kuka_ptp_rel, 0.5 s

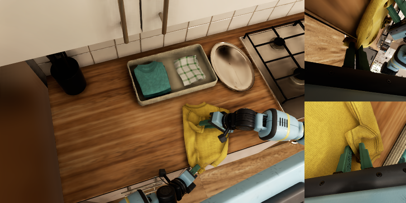R joints 115 37 -84 99 82 -57 -83, 598 -66 935, 35 50 -79, 44 66 61, 18. L joints 118 52 -104 136 -145 28 -40, 431 35 922, 38 -79 -49, 22 -44 87, 5. Torso joints 367. Base. Camera 330 266 1944, 40 -13 -91, -29 -96 1

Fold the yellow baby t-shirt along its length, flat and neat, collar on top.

R: PTP_REL {A1 -0.16, A2 2.66, A3 0.49, A4 2.63, A5 0.29, A6 -0.36, A7 -0.09}
L: GRIP(2.3)
